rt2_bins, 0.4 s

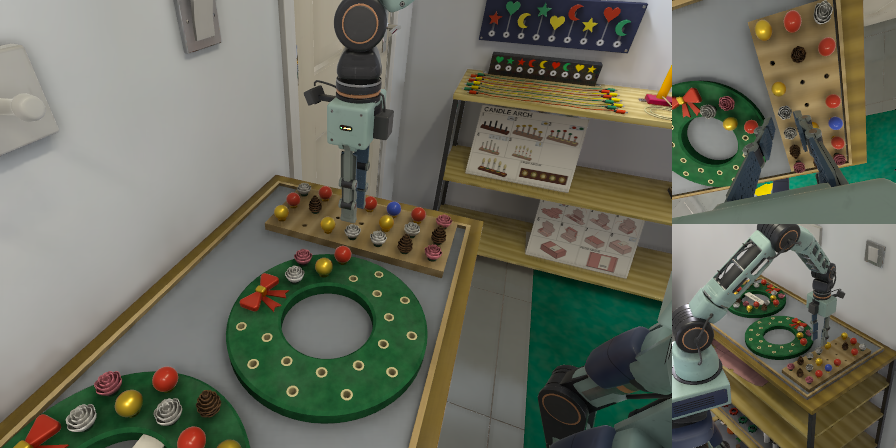R 520 146 101, 0 0 -100, 33 -94 0, 35. Base. Camera 173 592 471, 53 -61 -59, -75 -66 1

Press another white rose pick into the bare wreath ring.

0 129 128 120 128 128 126 189 128 128 128
